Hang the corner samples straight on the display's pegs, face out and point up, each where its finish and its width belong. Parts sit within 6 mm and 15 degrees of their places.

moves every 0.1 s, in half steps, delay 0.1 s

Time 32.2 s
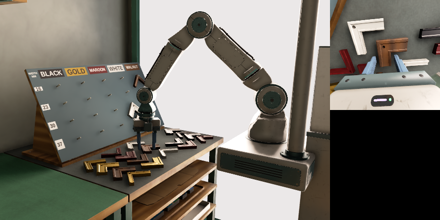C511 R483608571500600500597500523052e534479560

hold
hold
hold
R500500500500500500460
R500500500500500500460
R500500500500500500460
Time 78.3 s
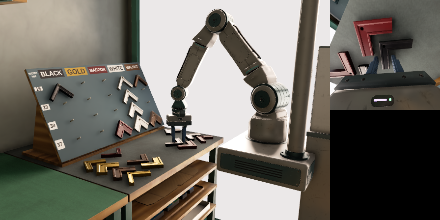C511 R518610605500600499403500477038e558474592

hold
hold
R500496500
R500488500
R500474500
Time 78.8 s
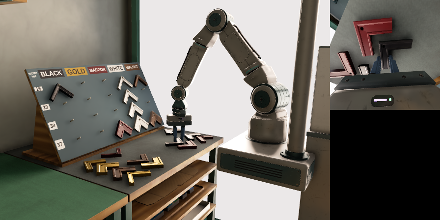C511 R518609605499600500403499477022e558474592

R499464498500498500500
R486454491503488501500
R467450481506472506500
R439448467511452512500
R416454452518430517500
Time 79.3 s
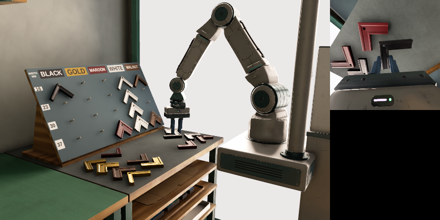C511 R513598602496600502407498464022e563468587

R396458440525416518500
R387460436530410518500e478492455
R385460437534410516500
R388460437539412513500
R387460436544414511500
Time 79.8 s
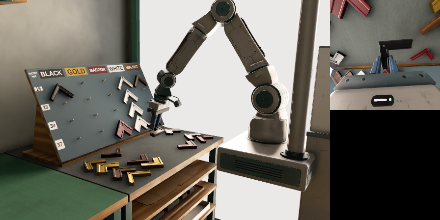C511 R486588587474595516458504410022e559465575

R388460435548416506500
R388460437552418504500
R388460437556420502500e459516452
R388460435559422500500e457522457
R389458436563426498500e455526458
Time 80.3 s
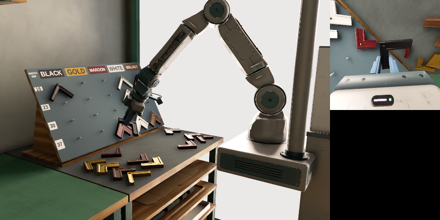C511 R457577570453583530527546415022e549467561

R389456436566430497500e454532456
R389456436570432495500
R388458437575436492500
R386460438577440491500
R389464441576446489500
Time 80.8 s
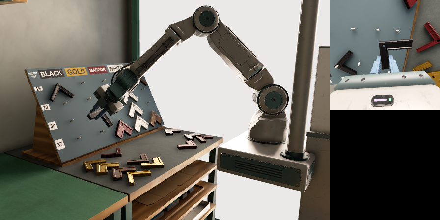C511 R428566553435564541564575486022e536476550

R399466450571454489500
R420476465556468491500
R446488483536482495500
R470498498517492498500
R485502506506496499500
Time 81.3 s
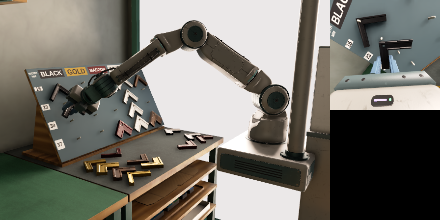C511 R407560543426548547566563541022e525490539

R492504506
R495504507
R497502504
hold
R500500500
